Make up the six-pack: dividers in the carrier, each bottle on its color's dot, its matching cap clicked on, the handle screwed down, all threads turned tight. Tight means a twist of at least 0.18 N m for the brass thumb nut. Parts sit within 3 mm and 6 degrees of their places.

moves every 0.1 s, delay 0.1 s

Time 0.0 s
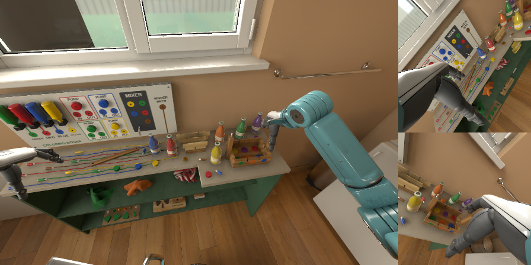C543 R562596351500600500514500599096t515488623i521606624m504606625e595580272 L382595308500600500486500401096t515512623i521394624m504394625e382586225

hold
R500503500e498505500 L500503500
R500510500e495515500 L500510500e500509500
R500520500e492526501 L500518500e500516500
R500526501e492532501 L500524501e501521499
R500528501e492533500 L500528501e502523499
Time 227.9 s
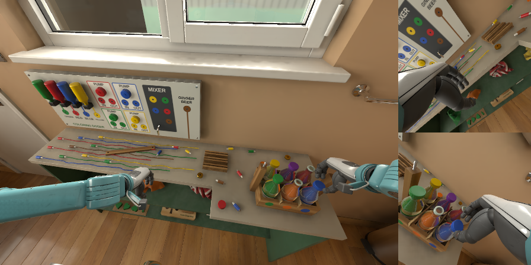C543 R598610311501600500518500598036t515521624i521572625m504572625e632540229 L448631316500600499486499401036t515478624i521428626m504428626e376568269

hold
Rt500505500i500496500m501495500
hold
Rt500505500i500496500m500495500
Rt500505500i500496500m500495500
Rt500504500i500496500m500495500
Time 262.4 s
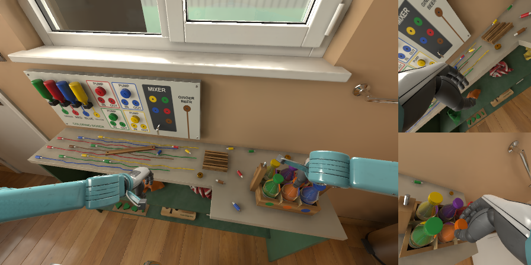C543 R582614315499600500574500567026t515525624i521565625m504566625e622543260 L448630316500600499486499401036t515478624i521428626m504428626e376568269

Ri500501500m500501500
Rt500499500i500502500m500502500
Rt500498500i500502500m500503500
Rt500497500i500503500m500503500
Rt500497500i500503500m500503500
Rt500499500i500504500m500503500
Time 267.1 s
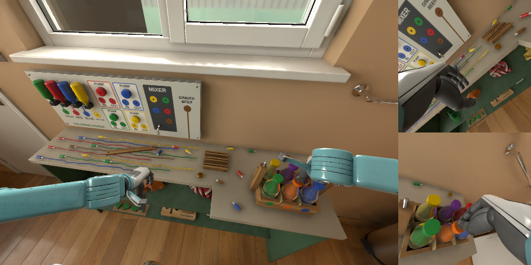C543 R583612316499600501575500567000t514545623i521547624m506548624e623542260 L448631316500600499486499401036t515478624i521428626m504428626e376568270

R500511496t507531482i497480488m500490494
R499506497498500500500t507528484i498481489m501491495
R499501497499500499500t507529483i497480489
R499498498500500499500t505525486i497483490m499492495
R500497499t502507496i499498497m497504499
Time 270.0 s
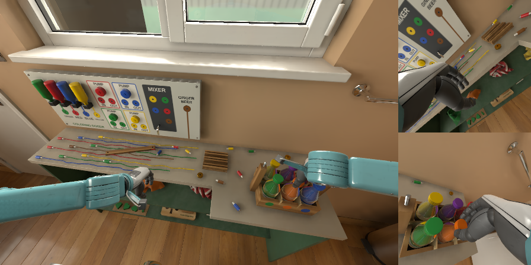C543 R582614315500600500575500567029t515525625i521568626m504569625e621544260 L448631316500600499486499401036t515478624i521428626m504428626e376568269

hold
Rt500502499
hold
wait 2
R500489500t500501500i500499500
R501477500
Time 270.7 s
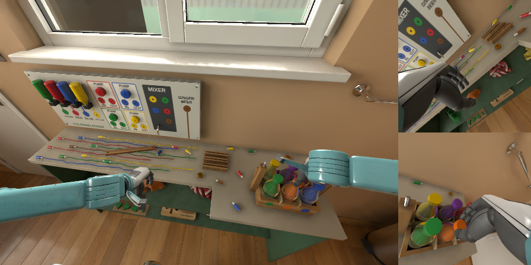C543 R582613315500600500575500567028t515525624i521568626m504569625e621542260 L448631316500600499486499401036t515478624i521428626m504428626e376568269

R505466502t500498500i500503500m500502500
R510463505t500493500i500508500m500506500
R519469511t500494500m500505500
R526479515
R527490515500500501500i500501500
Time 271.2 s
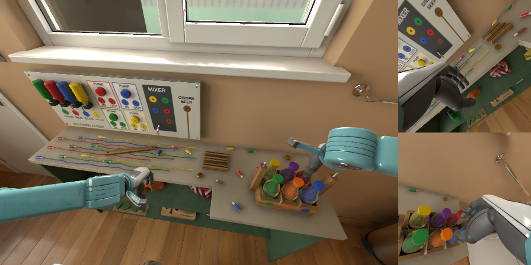C543 R586598318500600500575500567038t515521624i521573626m504574625e624536256 L448631316500600499486499401036t515478624i521428626m504428626e376568269

R521496512
R512500506
hold
hold
hold
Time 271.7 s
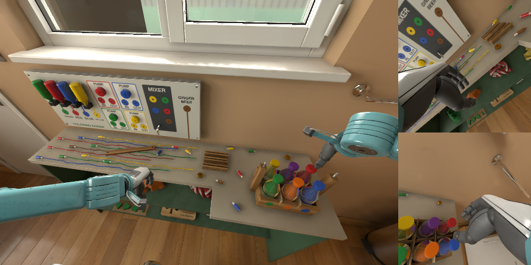C543 R595596322499600500575501567040t515520624i521574626m504574625e626536252 L448631316500600499486499401036t515478624i521428626m504428626e376568269

R500500500
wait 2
L495501508500499500500t500501500m500499500
L488502517500498500500
L482503527500497500500
L478504533500496500500t500501500
L475505539500495500500
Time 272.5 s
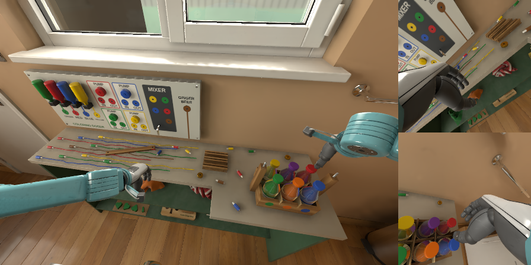C543 R595596322499600500575500567040t515520624i521574626m504574625e626536252 L444632322500600499489499401037t515479624i521428626m504427626e375566269

L472506542500494500500
L471505544501494500500
L470505544501494500500
L471505544501494500500
L471506545501494500500
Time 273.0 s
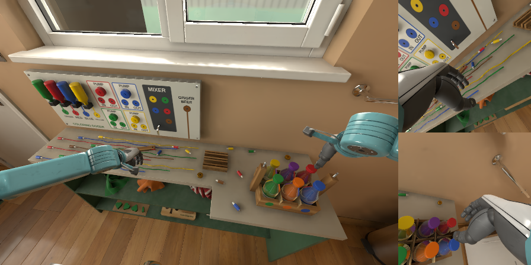C543 R595596322499600500575500567040t515520624i521574626m504574625e626536252 L430634344500600499499499400037t515479624i521428626m504427626e376565273

L470506545500495500500
L470506544500495501500e514502519
L471506543501494501500e516502521
Re500498500 L472506542501494500500
L475505538501495500500
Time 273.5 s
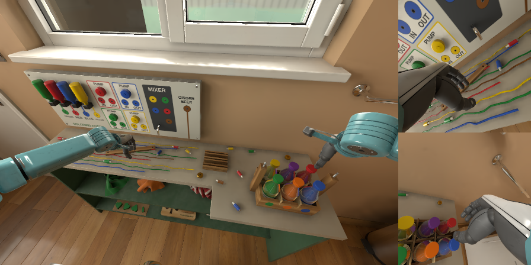C543 R595596322499600500575500567040t515520624i521574626m504574625e626536252 L415637367500600499509499400037t515479624i521428626m504427626e383567282

L479505532501496501500
L485507522500497501500
L491508513500498500500
L495506506
hold
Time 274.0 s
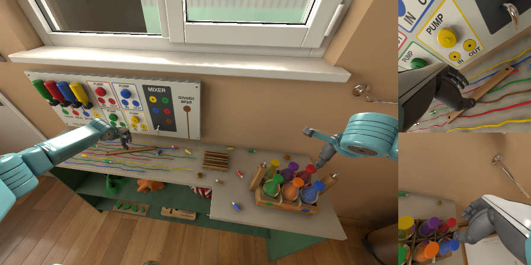C543 R595596322499600500575500567040t515520624i521574626m504574625e626535252 L405641381500600499515499401037t515479624i521428626m504427626e393569290

hold
hold
hold
L500502500501499501500
L500504500
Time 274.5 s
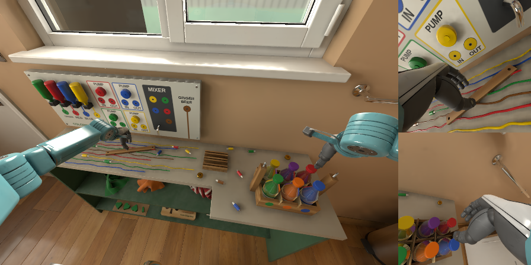C543 R595596322499600500575500567040t515520624i521574626m504574625e626535252 L405641382500600500516500401037t515479624i521428626m504427626e393569291

L501510500
L501515500
L500519500
L499519500
L500517500
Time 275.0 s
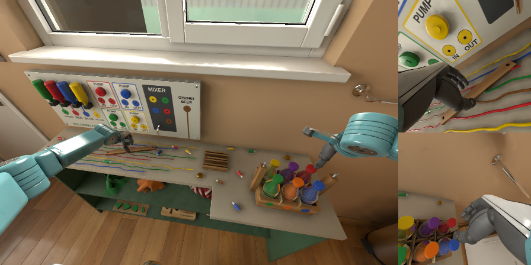C543 R595596322499600500575500567040t515520624i521574626m504574625e626535252 L405648382500600500516500401037t515479624i521428626m504427626e396572291

L500513500
L500507500
hold
hold
Lt500495500i500506500m500506500
hold
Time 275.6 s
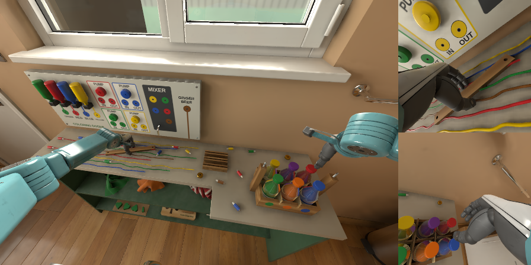C543 R595596322499600500575500567040t515520624i521574626m504574625e626535252 L405652382500600500516501401037t515479624i521428626m504427626e400574292

Lt500495500i500506500m500506500
Lt500496500i500506500m500506500
Lt500496500i500506500m500506500
Lt500495500i500506500m500506500
Lt500499500i500502500m500501500
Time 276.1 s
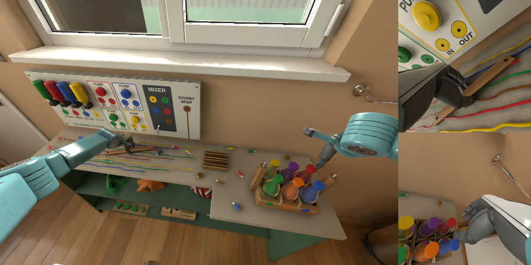C543 R595596322499600500575500567040t515520624i521574626m504574625e626535252 L405652382500600501516501401022t515474625i521437626m504437626e400574292

Lt501493498i499505498m500502498
Lt501487497i499508497m500504498
Lt502483495i499510496m500505497
Lm500505498
Lt501483495i500511497m500506498
hold
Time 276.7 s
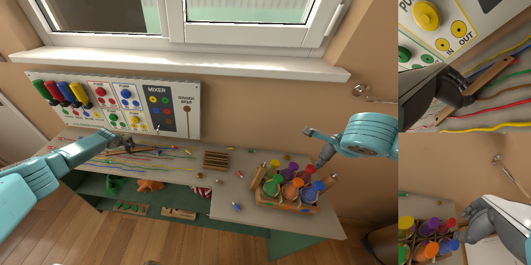C543 R595596322499600500575500567040t515520624i521574626m504574625e626535252 L405652382499600500516500401019t515472624i521438625m504438625e400574292

hold
hold
R500492500 L501491499500501500500
R500484500 L503480497
R499478500500500499500 L509472490500504500500
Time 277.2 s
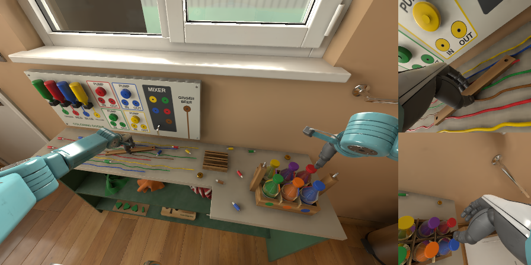C543 R595595322499600500575500567040t515520624i521574626m504574625e626535252 L405651382500600500516500401019t515472624i522439626m504438625e399574292

R500477499 L518470481500508500500
R500479500 L525471473500512500500
R500484500 L529474469499513499500
R500490500 L529478469499513499500
R500497500500499500500 L526483473499512499500
